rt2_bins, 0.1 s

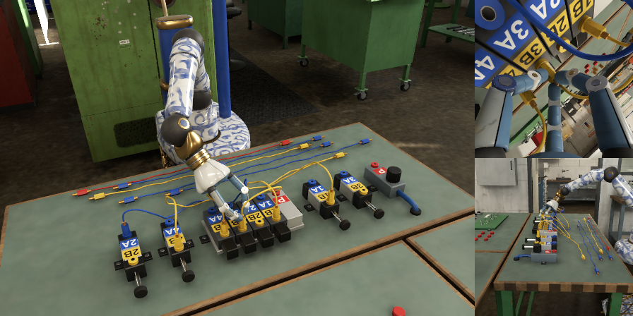R 705 -103 87, 59 37 -72, 64 32 70, 10, tips 0 -17 146, 10 3 144, -9 6 145. Base. Camera 1383 -368 701, -79 31 -53, 39 92 -3

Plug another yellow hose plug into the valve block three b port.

0 128 128 128 128 128 128 238 128 127 128 133 130 130 122 129 130 128 128 128
